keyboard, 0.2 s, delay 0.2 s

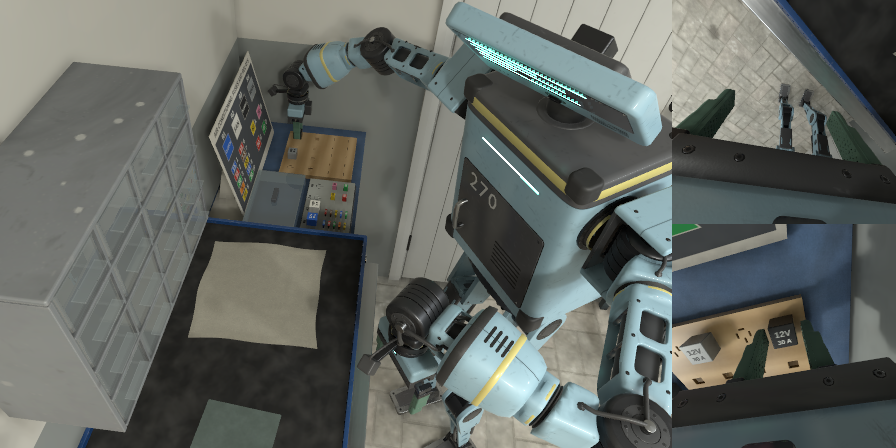R -75 1074 1422, 1 100 0, 11 0 99, 40. L 149 847 434, 0 100 0, -41 0 91, 110. Base. Camera 1098, 3 73 68, 100 -5 0

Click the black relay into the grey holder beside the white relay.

-
